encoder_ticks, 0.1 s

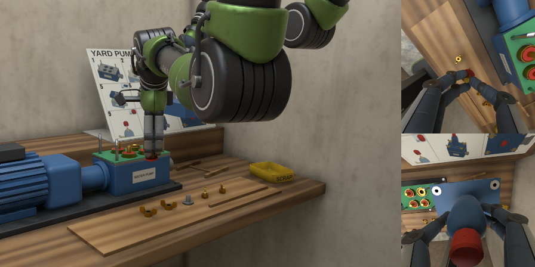R joints 7 37 73 43 -109 98, 672 -220 289, 0 0 -100, 0 -100 0, 49, tips 0 -37 145, 12 30 147, -12 29 147. L joints -20 2 101 10 -64 164, 513 50 151, 0 1 -100, 83 -56 -1, 0, tips 0 10 144, 12 -11 147, -12 -2 144. Torso joints 729. Base. Camera -200 574 375, 71 -67 -21, -68 -73 3
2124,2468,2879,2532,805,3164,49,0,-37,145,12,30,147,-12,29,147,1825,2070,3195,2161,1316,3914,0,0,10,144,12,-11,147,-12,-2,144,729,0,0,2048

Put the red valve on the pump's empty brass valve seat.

2125,2468,2888,2535,800,3170,35,0,-11,139,12,8,141,-12,6,139,1789,2177,3109,2137,1304,3956,0,0,4,142,12,-2,144,-12,-1,143,730,0,0,2048
